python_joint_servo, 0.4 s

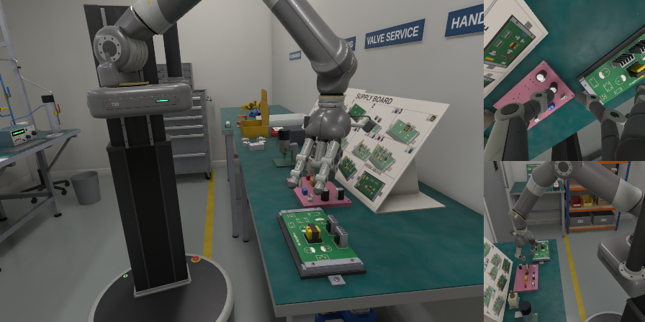R joints -64 52 -18 90 4 48 83, 443 461 890, 3 -4 -100, 56 -82 5, 37, tips 0 -31 176, 30 124 157, 0 29 178, -30 125 157. Torso joints 845. Base. Camera 1007 62 1159, -91 28 -31, 31 95 -4
arm.servo_j([-1.122, 0.907, -0.310, 1.579, 0.076, 0.831, 1.453])
arm.gripper.move(0.037)
arm.move_thumb(0.000, -0.031, 0.176)
arm.move_index(0.030, 0.124, 0.157)
arm.move_middle(0.000, 0.029, 0.178)
arm.move_ring(-0.030, 0.125, 0.157)
torso.move(0.845)
base.move(0.000, 0.000, 0.000)

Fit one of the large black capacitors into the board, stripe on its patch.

arm.servo_j([-1.118, 0.926, -0.250, 1.584, 0.043, 0.769, 1.333])
arm.move_thumb(0.000, -0.031, 0.175)
base.move(0.000, 0.000, -0.001)
